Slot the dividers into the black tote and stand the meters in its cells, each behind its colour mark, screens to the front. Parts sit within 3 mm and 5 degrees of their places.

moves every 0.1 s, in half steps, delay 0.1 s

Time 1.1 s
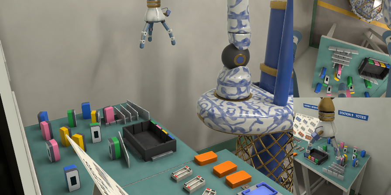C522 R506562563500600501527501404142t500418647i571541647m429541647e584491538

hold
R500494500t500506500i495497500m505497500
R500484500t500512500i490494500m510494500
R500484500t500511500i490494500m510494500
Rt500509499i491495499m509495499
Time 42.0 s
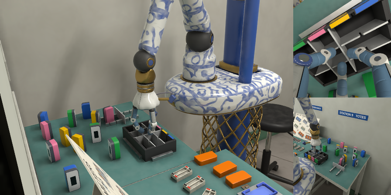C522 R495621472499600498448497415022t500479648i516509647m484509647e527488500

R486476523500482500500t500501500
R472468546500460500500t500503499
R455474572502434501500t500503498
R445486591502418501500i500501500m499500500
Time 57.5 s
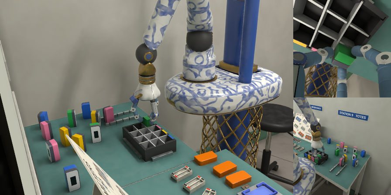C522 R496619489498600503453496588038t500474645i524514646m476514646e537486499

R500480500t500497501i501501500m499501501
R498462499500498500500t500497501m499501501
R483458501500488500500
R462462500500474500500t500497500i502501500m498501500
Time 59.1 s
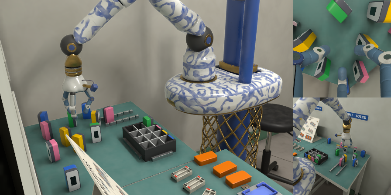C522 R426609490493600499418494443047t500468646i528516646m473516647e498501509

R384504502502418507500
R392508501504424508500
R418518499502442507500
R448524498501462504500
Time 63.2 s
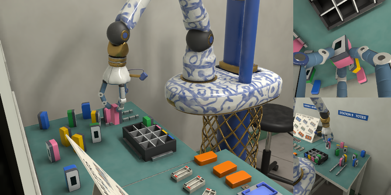C522 R471598474488599500450494414029t500476646i519511645m480511646e525483512

R570534485501506498500
R543536491
R520522496501502498500
hold
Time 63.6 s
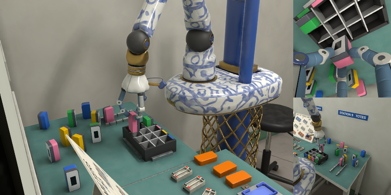C522 R484606472488599501446494416029t500476646i519511645m480511646e530482509

R500500500
Rt500512495m513489493
hold
R500504500501498496500
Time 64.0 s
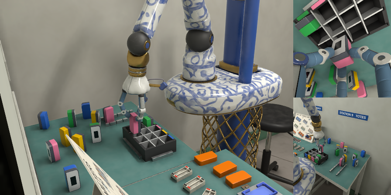C522 R484606471489599501446495416029t500476646i519511645m480511646e530483509

R498512499502498492500
R498520499
R500528500
R503538499
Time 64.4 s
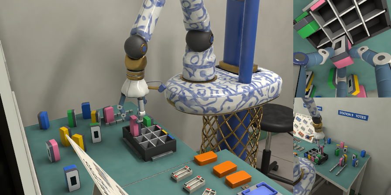C522 R484610471492600502447498415029t500476646i519511645m480511646e527485506

R501544498499500502500
R500536500
R500522500t500509496i492495496m510492495
R500512500t500503499i497498499m503497499
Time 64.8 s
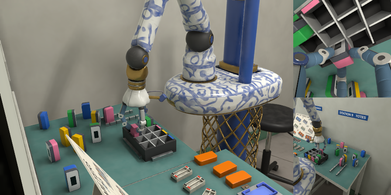C522 R485618471492600502447497416029t500476646i519511645m480511646e524488502

R500506500t500499500i501500500m499500500
Rt500499500i501501500m499501500
Rt500498500i502501500m499501500
Rt500498500i502501500m498501500
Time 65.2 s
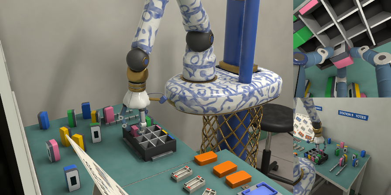C522 R485619471491600502447497415033t500474646i520512646m478512646e524489501

Rt500497500i503502500m497501500
Rt500498500i502501500
R500496500i503502500m498502500
R500482500t500499500i503502501m498502500
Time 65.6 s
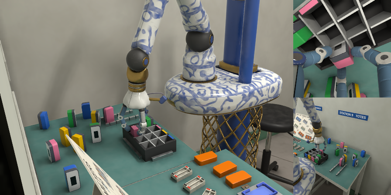C522 R485619471491600502447497415039t500471646i523513646m476513646e524489501

R498468499
R496466501
R488474498501496498500t500497500i503502500m498502500
R462486494501488498500
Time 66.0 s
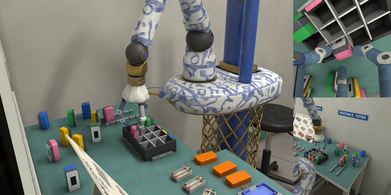C522 R484613471491600502447497415043t500471646i525515646m474515646e526486504

R434496489501480496500i502501500
R408502485500472494500e442532491
R390502483500466494500e431540492
R384500481499464496500e425548499
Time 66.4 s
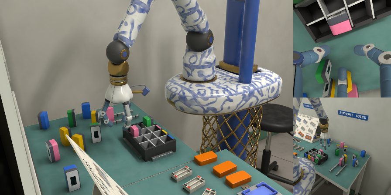C522 R468612468495600501462499407048t500468646i528516646m473516646e518490504

R384500481499464496500
R388502482499464497500
R396504483499466497500
R422508487499476497500
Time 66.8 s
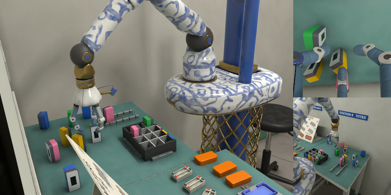C522 R444612465498600501488501401048t500468646i528516646m473516646e501502504

R450512492498486499500
R476508496497492501500
hold
hold
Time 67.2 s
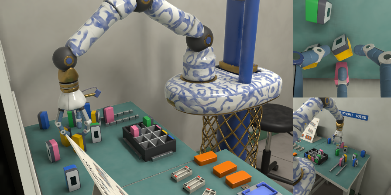C522 R434614463500600500499500400048t500468646i528516646m473516646e493512504

hold
hold
R500512500
R500524500t500502500i498499500m502499500
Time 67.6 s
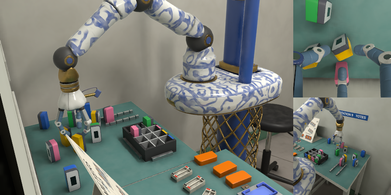C522 R434614463499600500499500400048t500468646i528516646m473516646e493511504

R500524500t500507500i493496500m507496500
R502518501t500511500i490494500m510494500
R502512501t500511500i490494500m510494500
R500508500t500502500i497498499m503498499
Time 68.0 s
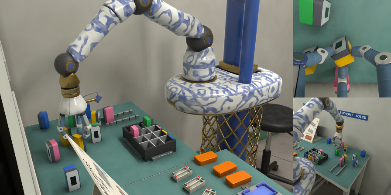C522 R434619463499600500499500400033t500476646i521512647m479513647e492514503

Rt500505497i493496496m508495496
Rt500510495i487493493m514491492
Rt500512495i486492493m515490492
hold
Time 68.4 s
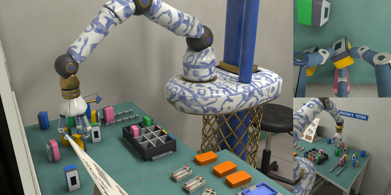C522 R434620463499600500499500400029t500477646i519511645m481512646e491514503

R500496500i487493494
R502484501
R509468499500502500500t500511495
R530444499500508500500
R553424498500516500500
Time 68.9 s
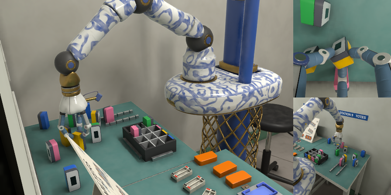C522 R436615463499600500497500400029t500477646i519511645m481512646e495509504

R578418498502524501500
R597424498502528501500
R606442497502530501500
R608464498501530498500
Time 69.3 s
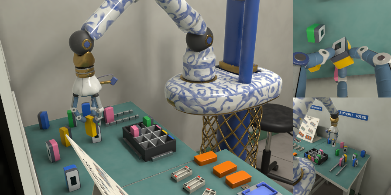C522 R451600463498600500482500402029t500477646i519511645m480512646e507496506

R608484498501532498500
R606496497503532499500
R602504498503530499500
R594510497503526499500
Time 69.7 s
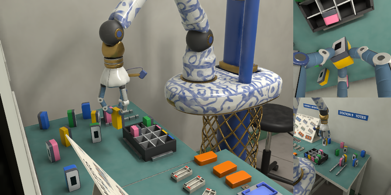C522 R474596462498600501460500409029t500477646i519511645m480512646e522486509

R568516499501518498500i488493494m513490492
R540520499500512500500
R517514499
hold
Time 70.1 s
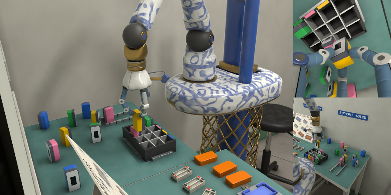C522 R489599461498600501446500416029t500477646i519511645m481511645e529483509

R500498500501500498500
R500498500
hold
R499502502
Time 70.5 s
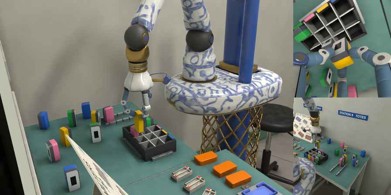C522 R490600461498600502446501416029t500477646i519511645m480511645e529483508

R499518502499500497500m513489493
R499534502499498496500
R499536502
R500530500
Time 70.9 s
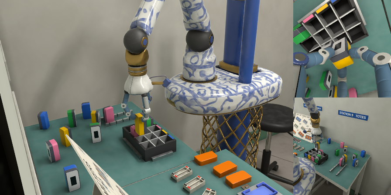C522 R490604462500600502446501416029t500477646i518510645m480511645e527485507

R500528500
R500530500
R500538500
R503544499
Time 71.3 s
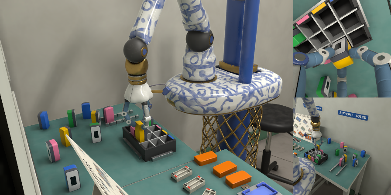C522 R489610462500600502447502415029t500477646i518510645m480511645e524488503

R503536499
R500522500t500509496i492495496m510492495
R499512502t500503499i497498499m503497499
Rt500499500i501500500m499500500
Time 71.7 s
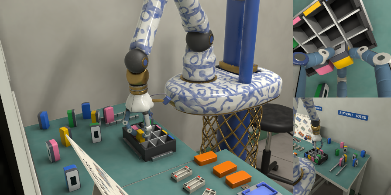C522 R490618461500600502447502415029t500477646i518510645m480511645e521491500

R500502500t500499500i501501500m499501500
Rt500498500i502501500m499501500
Rt500498500i502501500m498501500
Rt500497500i502502500m497501500
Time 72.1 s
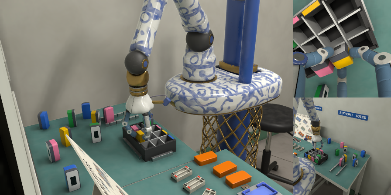C522 R490619461500600502447502415033t500474646i520511645m478512646e521492499

Ri502501500m498501500
R500496500i503502500m498501500
R500482500t500499500
R498466499500502500500i503502501m498501501
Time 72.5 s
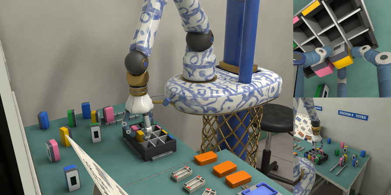C522 R490619461500600502447502415038t500471646i522513645m476513646e521492499

R490460492499512502500m499501501
R478464478497524501500t500497501i504502501m497502501
R455480456495544503500
R435494441492566506500
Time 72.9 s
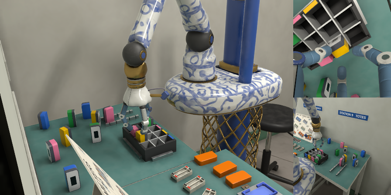C522 R487611459500600501439500421043t500470646i525514646m474514647e523489502

R424500429490578505500t500499500i501501500m499501500e492542449
R418500423488584504500e489550444
R416500422488586504500e484554446
R416502422486586504500
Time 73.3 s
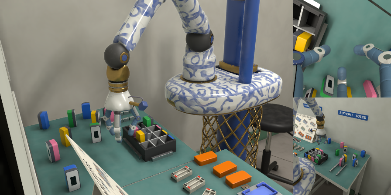C522 R472610445496600495407495464047t500468647i528516646m473516647e521497492

R416502422484586503500
R416500422483586501500
R417502425481582500500
R424506431481574500500
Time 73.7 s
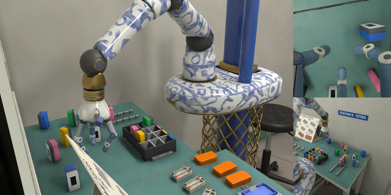C522 R454610428491599490404494528048t500468647i528516646m472516647e515512481

R445510448485556499500
R464512467490536499500
R482508486494518500500
hold
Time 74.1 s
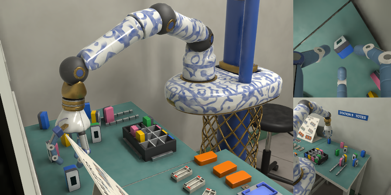C522 R441612416487598486425499566048t500468647i528516646m472516647e509528477

hold
hold
R498502499499480502500
R496506501499462502500
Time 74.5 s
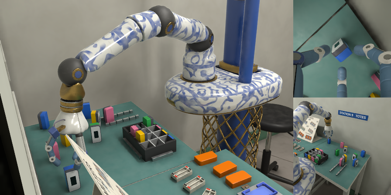C522 R441613416486598485426500568048t500468647i528516646m472516647e509528477

R497520503499472502500
R499534502t500503500i498499500m503498500
R501532498t500509500i493496500m508496500
R500522500t500513500i490494500m511494500
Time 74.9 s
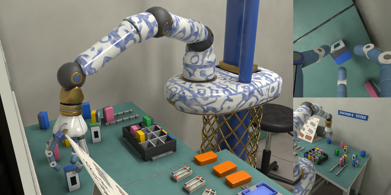C522 R440617416488598482415499553047t500469647i527516646m473516647e506530478

R499512502t500511500i490494500
R500506500t500503499i497498499m504497498
Rt500506496i492495495m510493494
Rt500511494i486492492m515489491
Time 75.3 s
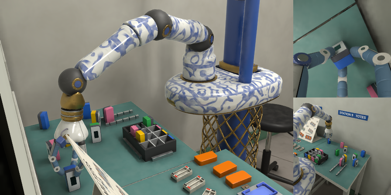C522 R440620416488598482415499553031t500477648i521512647m479513648e506531477

Rt500512494m515489492
hold
R500498500
R500484500t500510496i489495495m513491494
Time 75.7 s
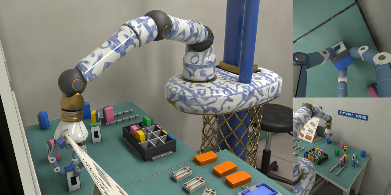C522 R440620416488598482415499553029t500477646i520511645m480512646e506532477

R501464503500498500500t500509497i490496496m511491495
R510438509500490500500t500507497i492496497m509492495
R523422518501480498500t500508497m511491495
R548424533501460498500t500510496i490495496m513491494
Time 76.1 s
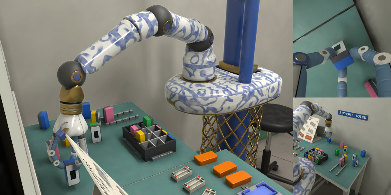C522 R441613417488598482414499551030t500477646i519511645m480512646e507526479

R570440548500440500500t500511495i489494495m514490493
R586464560500428500500t500512495i488493494m515489492
R591486563503424499500
R593498564503422497500
